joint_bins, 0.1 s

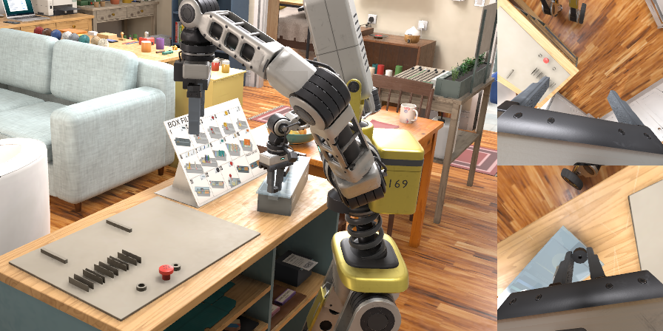R joints 91 120 -110 138 -105 77 -114, 188 -413 98, 1 0 -100, 72 69 1, 25. L joints 154 36 -122 78 -45 111 -144, 392 242 511, 0 0 -100, 0 100 0, 110. Torso joints 450. Base. Camera 303 1457 878, -1 -94 -35, -100 0 5

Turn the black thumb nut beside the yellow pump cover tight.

131 129 126 128 127 130 169 1 128 128 128 128 128 128 128 255 128 128 128 128
